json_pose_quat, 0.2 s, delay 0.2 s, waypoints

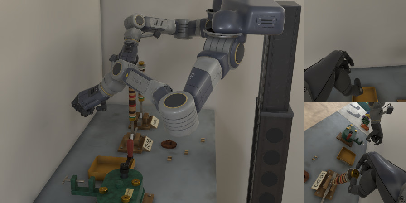R 427 -117 293, -1 0 -100, 8 100 0, 16, tips 17 25 107, 17 69 107, 6 43 74, -10 40 66, -21 39 59. L 523 153 253, 14 -48 -86, -96 -29 0, 24, tips 16 -19 106, 17 -74 108, 7 -43 74, -10 -40 66, -21 -39 59. Base. Camera 130 1460 782, 13 -93 -34, -99 -14 1
{"right": {"position": [0.427, -0.117, 0.293], "rotation": [0.003, -0.042, -0.999, 0.000], "gripper": 0.016, "thumb": [0.017, 0.025, 0.107], "index": [0.017, 0.069, 0.107], "middle": [0.006, 0.043, 0.074], "ring": [-0.010, 0.040, 0.066], "little": [-0.021, 0.039, 0.059]}, "left": {"position": [0.523, 0.153, 0.253], "rotation": [0.156, 0.774, -0.577, 0.210], "gripper": 0.024, "thumb": [0.016, -0.019, 0.106], "index": [0.017, -0.074, 0.108], "middle": [0.007, -0.043, 0.074], "ring": [-0.010, -0.040, 0.066], "little": [-0.021, -0.039, 0.059]}, "base": [0.000, 0.000, 0.000]}

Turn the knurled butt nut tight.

{"right": {"position": [0.427, -0.115, 0.294], "rotation": [0.005, 0.259, -0.966, 0.001], "index": [0.018, 0.068, 0.109], "middle": [0.007, 0.043, 0.073], "ring": [-0.010, 0.041, 0.066]}, "left": {"rotation": [0.155, 0.777, -0.572, 0.211], "thumb": [0.017, -0.020, 0.106], "index": [0.017, -0.075, 0.108], "ring": [-0.010, -0.041, 0.065], "little": [-0.021, -0.039, 0.060]}, "base": [0.000, 0.001, 0.000]}
